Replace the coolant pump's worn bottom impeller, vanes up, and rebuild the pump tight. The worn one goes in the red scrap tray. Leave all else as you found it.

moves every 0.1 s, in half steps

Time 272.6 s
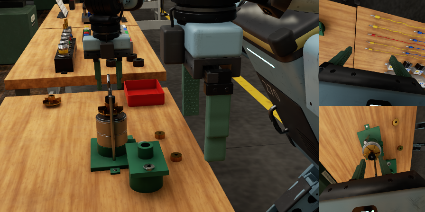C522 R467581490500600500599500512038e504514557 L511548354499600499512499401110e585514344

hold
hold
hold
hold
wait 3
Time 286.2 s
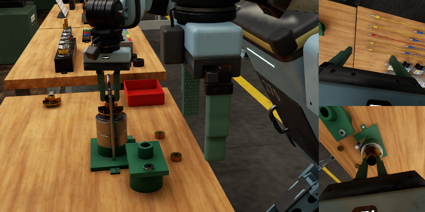C522 R467589490500600501400500494025e497532561 L511548354499600499512499401110e585514344

R499498496498384500500
R499498496496382499500
R501498496498382500500e498512502
R501498496498382502500
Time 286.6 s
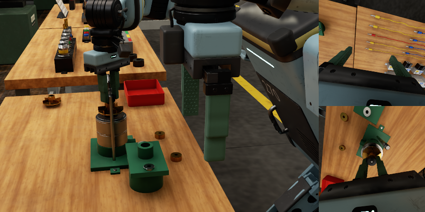C522 R467589490500600501442500418025e496536561 L511548354500600499512499401110e585514344

R501498496498382500500
R501498496498382500500e498508500
R501498496498382500500
R501498496498382500500
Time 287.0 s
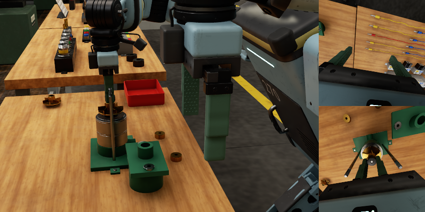C522 R467589490500600501527501404025e496539561 L511548354499600499512499401110e585514344

R500498498498390500500
R500498498498432500500
R500498498498474500500
hold
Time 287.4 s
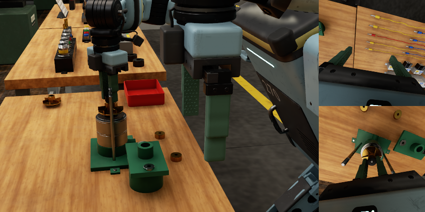C522 R467589490500600501565501424025e495541561 L511548354499600499512499401110e585514344

hold
R500498498498550500510e503486503
R500498498498600500508
R502500500500618498500
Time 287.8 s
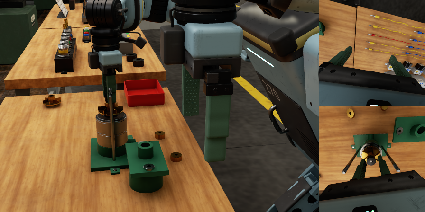C522 R467589490500600500522500402033e496539561 L511548354499600499512499401110e585514344

R500502502500620498500
R500500500500618500500
R500500500500618500500e504484501
R500500500500618498500
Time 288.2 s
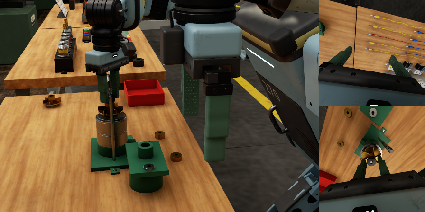C522 R467589490500600500437500422033e496537561 L511548354500600499512499401110e585514344

R500500500500616498500
R500500500502618498500
R500500500502618500500e505480497
R500500500500620500500
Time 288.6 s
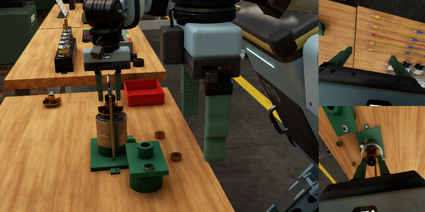C522 R467589490500600500400500500033e497533560 L511548354500600499512499401110e585514344

R502500500500618500500
R500500500500618500500e504484499
R500500500500618500500
R500500500502618498500e506478493
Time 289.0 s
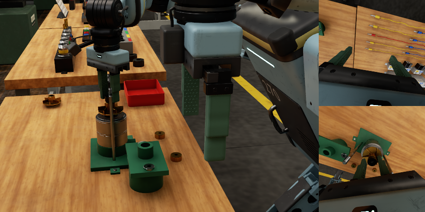C522 R467589490500600500437500578033e498530560 L511548354499600499512499401110e585514344

R500500500500618498500
R500500500500618500500
R500500500502620500500
R500500500502618498500e508476492
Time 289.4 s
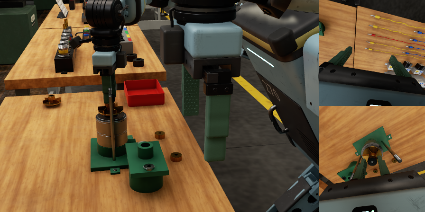C522 R467589490500600500522500598033e499526559 L511548354500600499512499401110e585514344

R500500500500618498500
R500500500500618500500
R500500500502618500500
R500500500502618498500
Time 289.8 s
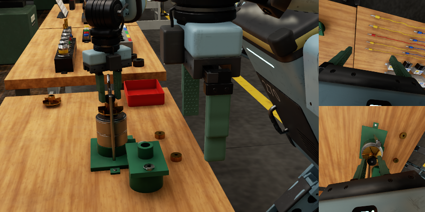C522 R467589490500600500590500543033e501521558 L511548354499600499512499401110e585514344

R500500500500602500487e508476490
R500500500500518500500
R500500500500430500500
R500500500498388500500
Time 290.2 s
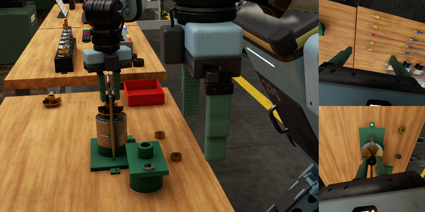C522 R467589490500600500587500549025e501520557 L511548354499600499512499401110e585514344

R498500500498382500500e492522508
R498500500498382502492
R498500500500382502500
R498500500498382502500
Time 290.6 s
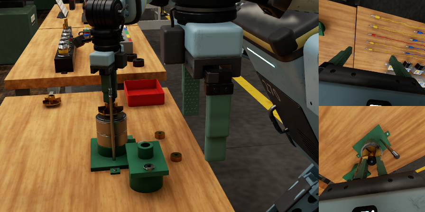C522 R467589490500600501516499599024e499525559 L511548354499600499512499401110e585514344

R498500498498382502504e494520507
R498500498498382502500
R498500498498382500500e495516503
R498500498498382502500
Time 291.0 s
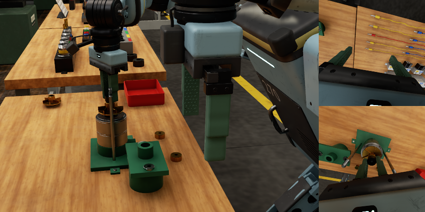C522 R467589490500600501433499574025e498529560 L511548354499600499512499401110e585514344

R499500496498382502500
R499500496498382500500
R499500496498382500500e496512499
R499500496498382500500
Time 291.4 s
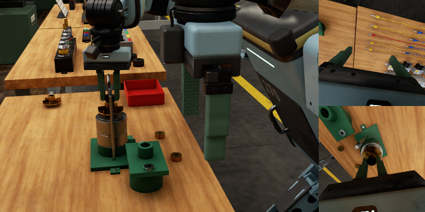C522 R467589490500600501400500494024e497533561 L511548354499600499512499401110e585514344

R499500496498382500500
R499500496498382500500
R501500496498380500500e498512502
R501500496496382499500
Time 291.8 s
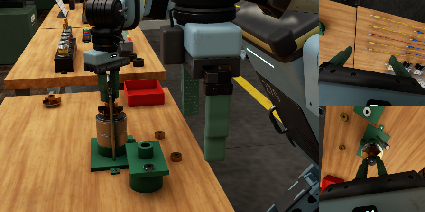C522 R467589490500600501442500418025e496536561 L511548354500600499512499401110e585514344

R501498496498382500500
R501498496498382500500e498508500
R501498496498382500500
R501498496498380500500
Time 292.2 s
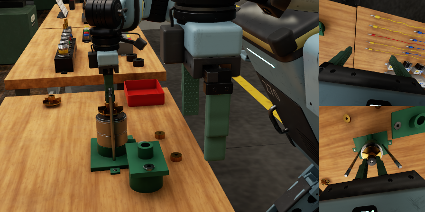C522 R467589490500600501528501404024e496538561 L511548354499600499512499401110e585514344

R500498498498390500500
R500498498498432500500
hold
hold
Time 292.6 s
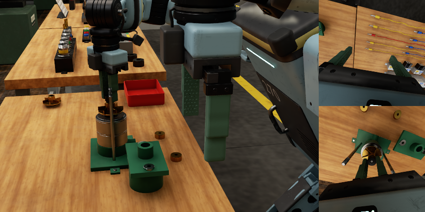C522 R467589490500600501564501423024e495541561 L511548354499600499512499401110e585514344

R500498498498500500500
R500498498498508500510
R500498498498550500508e502490500
R500500498500594500500
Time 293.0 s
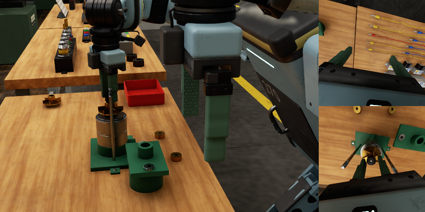C522 R467588490500600500542500409033e495540561 L511548354500600499512499401110e585514344

R502502500500614498500
R500500502500616498500
R500500502500618500500e503486503
R500500500500618500500
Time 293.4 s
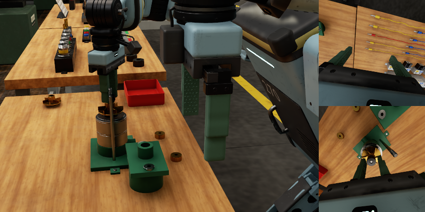C522 R467588490500600500457500410032e496538561 L511548354499600499512499401110e585514344

R500500500500618500500
R500502500500620498500e504486501
R500500500500618498500
R500500500502618500500
